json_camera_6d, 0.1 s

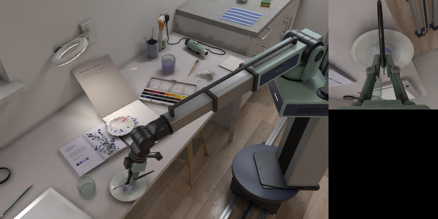R -132 284 1191, -24 79 56, 43 60 -67, 12. Base. Camera 1056, -1 -74 -67
{"arm": {"position": [-0.132, 0.284, 1.191], "rotation": [0.869, -0.080, 0.488, 0.432, 0.603, -0.671], "gripper": 0.012}, "base": [0.000, 0.000, 0.000]}

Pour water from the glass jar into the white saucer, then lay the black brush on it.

{"arm": {"position": [-0.131, 0.292, 1.200], "rotation": [0.869, -0.080, 0.488, 0.432, 0.603, -0.671], "gripper": 0.000}, "base": [0.000, 0.000, 0.000]}
